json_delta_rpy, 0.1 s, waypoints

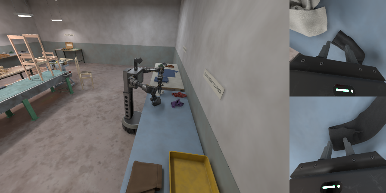R 444 -183 37, 6 8 -100, 63 77 10, 36. L 474 86 110, 0 0 -100, 68 -73 0, 46. Base. Camera 811 -1887 1180, -26 82 -50, 95 31 2

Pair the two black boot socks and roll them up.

{"right": {"position": {"x": -5.9, "y": -7.5, "z": -3.8}, "rotation": {"roll": 0.5, "pitch": -0.1, "yaw": 0.1}}, "left": {"position": {"x": 0.2, "y": -0.5, "z": -0.5}}, "base": {"forward": 0.3, "left": 0.0, "turn_left": 0.0}}
